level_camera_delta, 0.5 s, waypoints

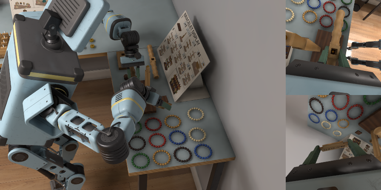R 89 1246 1082, 58 77 25, -72 34 60, 89. L -26 1340 1322, 10 84 -53, -98 0 -18, 30. Base. Camera 1481, 1 74 67, 100 -1 0

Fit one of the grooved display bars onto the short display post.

R500500500500500500491 L500515500500500500488 B500500500
